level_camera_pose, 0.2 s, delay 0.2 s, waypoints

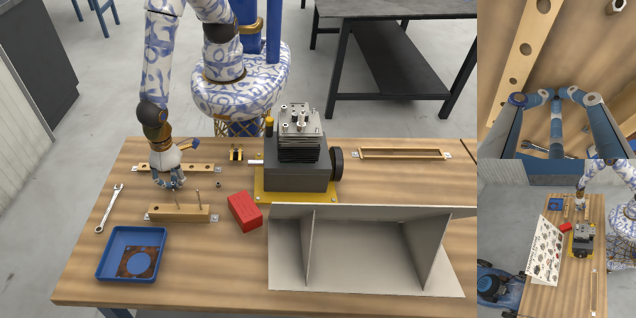R -223 693 616, 1 100 -1, -6 -1 -100, 8, tips 0 -12 145, 11 6 146, -10 5 146. Base. Camera 1450, -3 70 71, 100 4 0
R444673404501600499494499400008t500500500i500500500m500500500 B500500500

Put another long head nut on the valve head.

R445671404501600499494500400000t500510495i486492491m515492491
